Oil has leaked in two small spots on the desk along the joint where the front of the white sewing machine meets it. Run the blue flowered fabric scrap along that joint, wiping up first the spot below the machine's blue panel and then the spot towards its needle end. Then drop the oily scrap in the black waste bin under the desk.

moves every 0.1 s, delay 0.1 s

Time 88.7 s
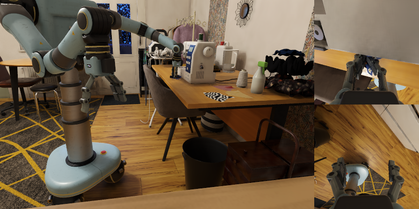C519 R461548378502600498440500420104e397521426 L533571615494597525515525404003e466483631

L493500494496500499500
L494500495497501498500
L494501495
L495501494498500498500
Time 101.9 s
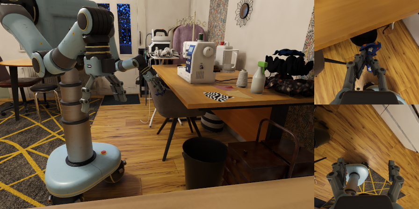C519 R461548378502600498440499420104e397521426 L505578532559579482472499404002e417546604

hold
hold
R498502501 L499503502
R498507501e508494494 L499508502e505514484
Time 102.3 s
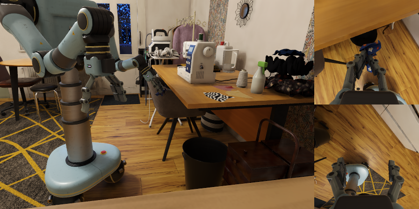C519 R461548378502600498440499420104e397521426 L505578532559579482472499404002e417546604

R499515501e509502494 L499515502e506520485
R499525501501500501500e509509493 L499521502e507526486
R498533502501500502500e509513494 L499525502e506528485
R497539502502500502500e508516494 L499528502e505529485
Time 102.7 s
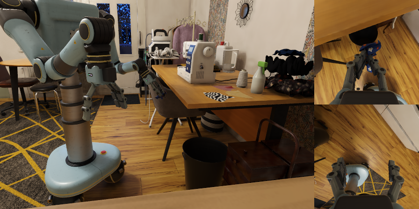C519 R461555378501600499440500420104e397526426 L504585532559579483472499404002e417550604

R497539502502500502500e508516494 L499528502e506529485
R497535502e508515494 L499525502e507529486
R497533502501500502500e508515494 L499523502e508528486
R497533503501500502500e509515494 L499523502e508528487
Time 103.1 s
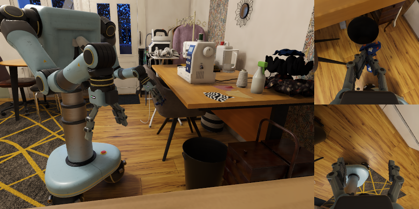C519 R460570379499600501440500420104e397537425 L504595532559579483472499404002e416559604

R497535502501500502500e509516494 L500524502e508529487
R496535503501500502500e508517494 L500524502e508528487
R496533503502500502500e509516493 L499522502e509528488
R496535503502500502500e509517493 L499523502e508528488
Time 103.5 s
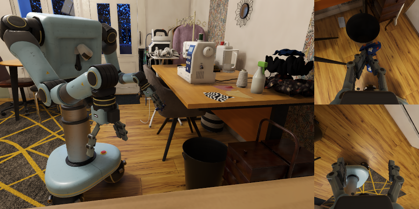C519 R459584379495600503440499420104e398548425 L504605533559579483472499404002e417567605

R497535502502500502500e509517493 L500523502e508528488
R496537503501500502500e508518494 L500524502e508528488
R496535503501500502500e509517494 L500523502e508528488
R495535503502500502500e509517494 L499522502e508528488
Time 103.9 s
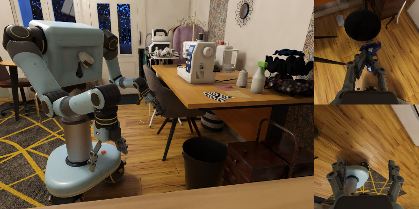C519 R459599380492600505440499420104e398560425 L504614533559579483472499404002e418575606

R496534503502500502500e509517493 L500521502e508528489
R496533503502500502500e509518493 L500520502e509527490
R496529503501500502500e510518494 L500516501e511526491
R497519502e509511494 L500511501e510522491
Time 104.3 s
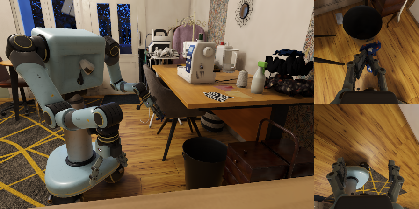C519 R457612381489599508440500420104e399571425 L504622533559579483472499404002e419583607

R498509501e509500494 Le508515489
R499501501500500500500 L500501502500500499500
hold
hold
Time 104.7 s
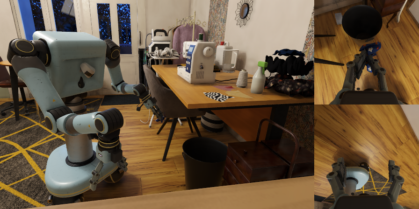C519 R457615381488599508440499420104e399576425 L505623532559579482472499404002e421586608

hold
hold
hold
hold
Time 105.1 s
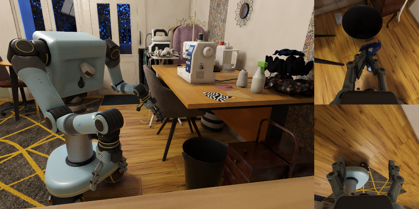C519 R457616381488599508440499420104e399576425 L504623532559579482472499404002e421586608

hold
hold
hold
hold
